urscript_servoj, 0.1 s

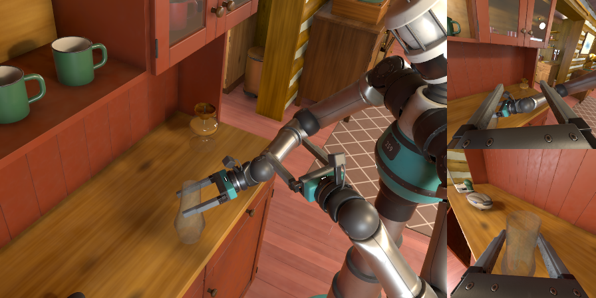R joints 36 26 -60 94 -15 -48 -113, 575 -44 132, 91 17 -37, 18 -98 -1, 65. L joints 15 37 6 130 -76 64 -21, 360 69 396, 31 -95 -7, -93 -32 18, 80. Torso joints 391. Camera 627 775 949, -14 -78 -61, -99 11 8
servoj([0.6215, 0.4611, -1.0444, 1.6324, -0.2645, -0.8296, -1.9730]) # right
rq_move(48) # right
servoj([0.2559, 0.6386, 0.1075, 2.2632, -1.3241, 1.1219, -0.3628]) # left
rq_move(0) # left
set_torso([0.391])

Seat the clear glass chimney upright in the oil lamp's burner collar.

servoj([0.6389, 0.4743, -1.0442, 1.6680, -0.2314, -0.8591, -1.9917]) # right
rq_move(68) # right
